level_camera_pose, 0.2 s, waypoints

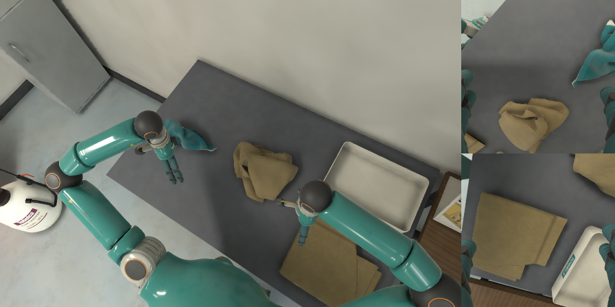R 123 888 166, 0 100 0, 15 0 99, 126, tips 0 -75 146, 12 74 147, -12 74 147. L -277 879 360, 0 100 -1, -22 1 97, 126, tips 0 75 145, 12 -74 147, -12 -74 147. Base. Camera 1170, -9 92 39, 99 10 0
R531722291500600500515500599126t500500500i500500500m500500500 L431720340500600499478501597126t500500500i500500500m500500500 B500500500

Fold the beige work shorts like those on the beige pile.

R532722289500600500525500597126 L431719342500600500463500593126
